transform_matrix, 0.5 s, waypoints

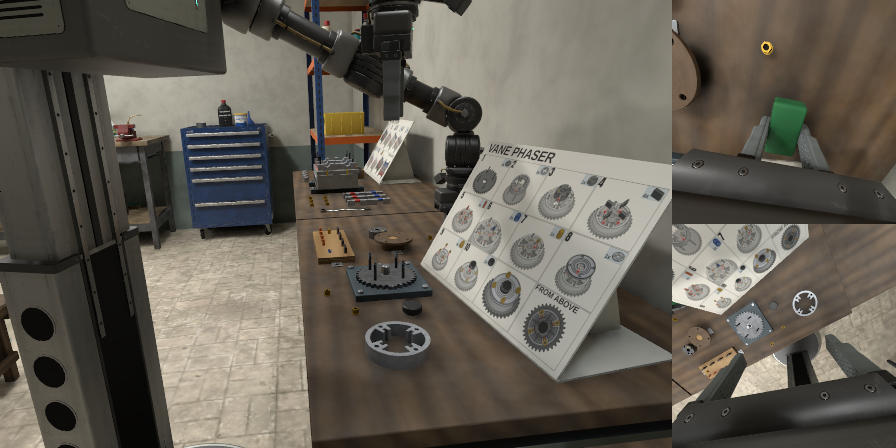R 457 10 339, 0 0 -100, 0 -100 0, 110. L 590 384 29, 0 0 -100, 96 29 0, 38. Base. Camera 493 -627 352, -19 94 -27, 98 19 -3
right matrix: 1.000 0.000 0.000 0.457 0.000 -1.000 -0.001 0.010 0.000 0.001 -1.000 0.339; gripper: 0.110
left matrix: -0.288 0.958 0.002 0.590 0.958 0.288 0.001 0.384 0.000 0.003 -1.000 0.029; gripper: 0.038
base: 0.000 0.000 0.000

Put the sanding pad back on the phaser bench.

right matrix: 1.000 -0.001 0.000 0.457 -0.001 -1.000 -0.001 0.010 0.000 0.001 -1.000 0.339
left matrix: -0.289 0.957 0.002 0.590 0.957 0.289 0.001 0.384 0.000 0.002 -1.000 0.021; gripper: 0.028
base: 0.000 0.000 -0.001
